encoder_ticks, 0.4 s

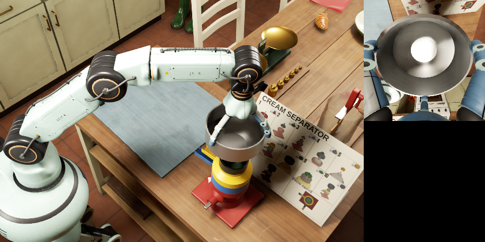R joints 50 38 47 5 90 79, 409 -461 381, 0 0 -100, -62 -78 0, 142, tips 0 -94 138, 81 47 138, -83 48 137. Torso joints 302. Base. Camera -224 -810 1303, 46 41 -78, 66 -75 0
2612,2483,2587,2100,3075,2948,142,0,-94,138,81,47,138,-83,48,137,302,0,0,2048

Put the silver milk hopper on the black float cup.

2639,2493,2584,2099,3068,2921,142,0,-74,145,50,31,149,-52,33,148,302,0,0,2048
